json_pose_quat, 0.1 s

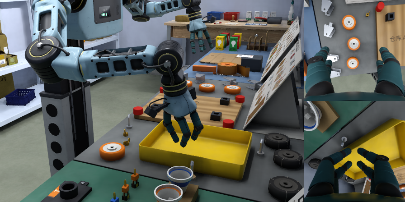R 520 -352 944, 14 19 -97, -82 57 0, 13, tips 18 -14 131, 19 15 131, -19 14 131, -19 -14 131. L 381 375 1038, 30 -7 -95, -11 -99 4, 112, tips 19 66 131, 19 -66 131, -19 -66 131, -19 66 131. Base. Camera 732 -1088 1316, -36 87 -34, 92 38 -1
{"right": {"position": [0.520, -0.352, 0.944], "rotation": [0.108, -0.458, 0.881, 0.053], "gripper": 0.013, "thumb": [0.018, -0.014, 0.131], "index": [0.019, 0.015, 0.131], "middle": [-0.019, 0.014, 0.131], "ring": [-0.019, -0.014, 0.131]}, "left": {"position": [0.381, 0.375, 1.038], "rotation": [0.029, 0.986, -0.051, 0.154], "gripper": 0.112, "thumb": [0.019, 0.066, 0.131], "index": [0.019, -0.066, 0.131], "middle": [-0.019, -0.066, 0.131], "ring": [-0.019, 0.066, 0.131]}, "base": [0.000, 0.000, 0.000]}

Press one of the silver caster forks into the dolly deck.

{"right": {"position": [0.520, -0.348, 0.946], "rotation": [0.106, -0.458, 0.881, 0.052], "thumb": [0.018, -0.015, 0.131]}, "left": {"position": [0.382, 0.380, 1.036], "rotation": [0.032, 0.986, -0.051, 0.154]}, "base": [0.000, 0.001, 0.001]}
